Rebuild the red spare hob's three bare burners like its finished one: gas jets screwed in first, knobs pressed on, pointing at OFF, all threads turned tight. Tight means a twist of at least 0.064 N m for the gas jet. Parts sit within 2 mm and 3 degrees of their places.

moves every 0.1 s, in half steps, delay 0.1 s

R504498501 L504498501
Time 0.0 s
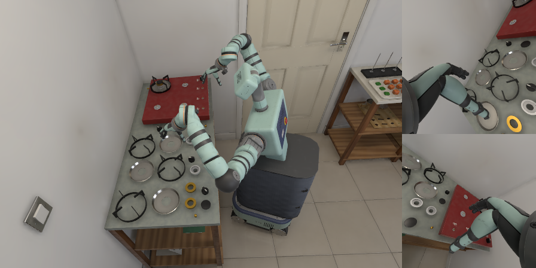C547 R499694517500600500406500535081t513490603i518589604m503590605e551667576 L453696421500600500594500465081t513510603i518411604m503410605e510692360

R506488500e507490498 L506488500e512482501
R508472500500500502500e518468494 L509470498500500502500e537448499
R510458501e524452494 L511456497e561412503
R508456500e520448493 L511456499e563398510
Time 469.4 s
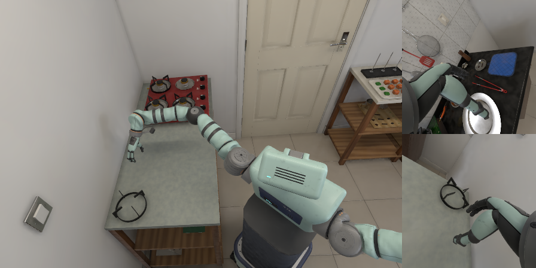C547 R397739432500600500451500413059t513503604i520575606m506575605e478694454 L586686226500600500551500586081t513510603i518411604m503410605e658671280

hold
R496492491500504500500t500502500m500498500
R487488470500506500500t500507500i500494500m500493500
R480498451500508500500t500512500i500489500m500488500
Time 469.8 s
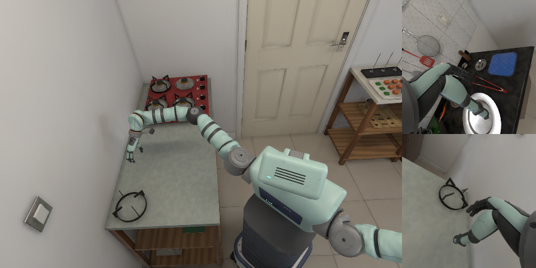C547 R396738430500600500449500414057t513504604i520575606m506574605e478694453 L586685227500600499551501586081t513510603i518411604m503410605e658671280

R472512439500512500500t500512500i500489500m500488500
R467524427500514502500t500511500i500489500m500488500
R463532420500516502500t500509500i500494500m500495500
R461534418500518502500t500503500i500494500m500496500
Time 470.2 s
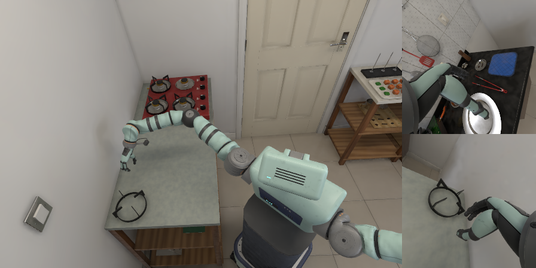C547 R389742415500600500441500419030t513518605i520561606m506559605e473693449 L586685226500600500551500586081t513510603i518411604m503410605e658671280

R463536418500516502500t500503500
R466534425500514502500t500505499i500495499m500496499
R468534432500514502500t500501500i500499500m500499500
R475530446500512502500
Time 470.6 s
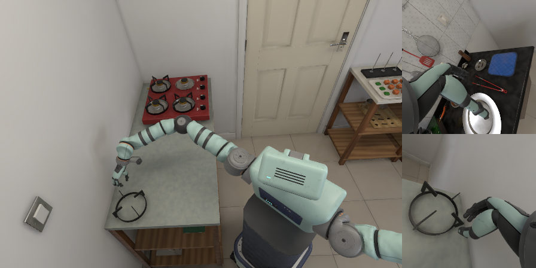C547 R380751398500600500432500427020t513523604i520555605m506556605e464693439 L586685226500600500551500586081t513510603i518411604m503410605e658671280

R483528461500510502500t500499500
R493524480
R499518496500502500500
R502508500
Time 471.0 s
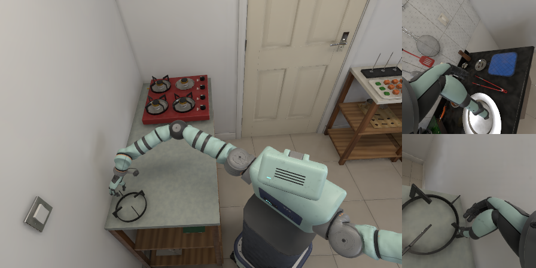C547 R377757391500600500428500431021t513522604i520556606m506556605e459694432 L586685226500600500551500586081t513510603i518411604m503410605e658671280

hold
hold
hold
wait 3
R500506502
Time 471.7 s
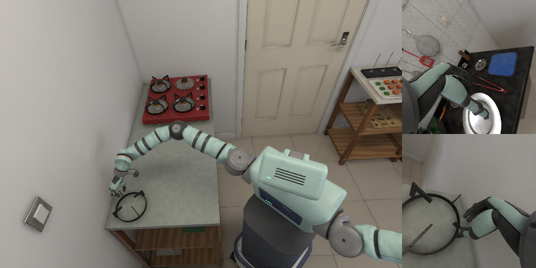C547 R377758391500600500428500431022t513522604i520556606m506556605e459695432 L586685226500600500551500586081t513510603i518411604m503410605e658671280

R500516502
R500524500
R500526500t500502500i500496500m500497500e491504485
R502520500t500504500i500494500m500495500
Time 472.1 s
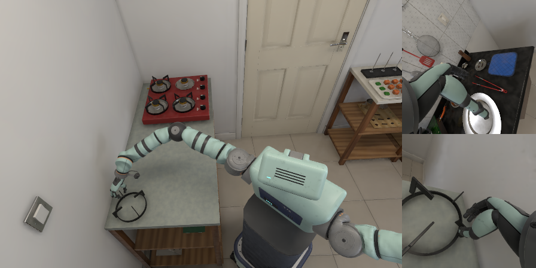C547 R376763391500600500428500431021t513522604i520556606m506556605e458696431 L586685226500600500551500586081t513510603i518411604m503410605e658671280

R502512500498500501500t500504500i500493499m500495500
Rt500504500i500493499m500495500
R502498500500500500500t500504500i500494500m500495500
Rm500495500
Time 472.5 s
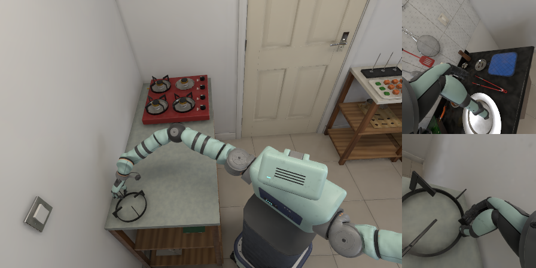C547 R376766391500600499428499431010t513527604i520548605m506550605e457697430 L586685226500600500551500586081t513510603i518411604m503410605e658671280

Rt500504500i500495500m500495500
Rt500504501i500499500m500494500
Rt500504500
Rt501508497i499494498m499496498
